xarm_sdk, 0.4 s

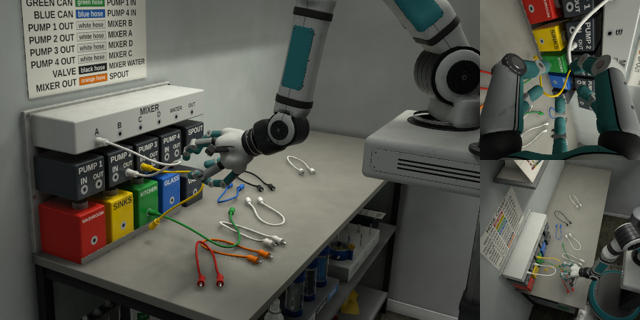R 554 175 254, 88 -3 -47, 16 -92 37, 56, tips 0 -36 147, 34 -11 147, 21 29 147, -21 29 147, -34 -11 147. Base. Camera -115 1213 641, 46 -84 -29, -87 -49 3
arm.set_servo_cartesian([553.5, 175.4, 254.4, 142.3, -53.1, 41.9])
arm.set_gripper_position(299)
arm.move_thumb(0.0, -36.0, 146.6)
arm.move_index(34.3, -11.4, 146.7)
arm.move_middle(21.0, 29.2, 146.7)
arm.move_ring(-20.9, 28.7, 146.6)
arm.move_little(-33.9, -11.0, 146.6)
base.move(0.0, 0.0, 0.0)

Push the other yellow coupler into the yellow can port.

arm.set_servo_cartesian([578.3, 245.5, 191.1, 130.8, -32.7, 57.1])
arm.set_gripper_position(300)
arm.move_thumb(0.0, -36.3, 146.5)
arm.move_index(33.8, -11.5, 146.6)
arm.move_middle(20.7, 29.5, 146.6)
arm.move_ring(-20.9, 28.9, 146.5)
arm.move_little(-34.0, -11.0, 146.6)
